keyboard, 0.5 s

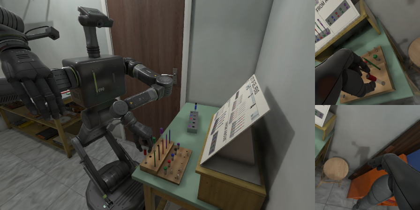R -277 152 339, 0 100 0, 80 0 -61, 96, tips 15 -12 123, 21 106 124, 4 106 125, -13 107 122, -28 104 102. L -69 471 529, 7 100 -2, -96 7 28, 13, tips 15 -27 124, 16 -67 126, 6 -44 74, -10 -40 66, -21 -39 59. Base. Camera 589, -1 42 91, 100 2 0

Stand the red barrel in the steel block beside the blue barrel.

L> x8 thumb 0 -5 0 index 0 6 0
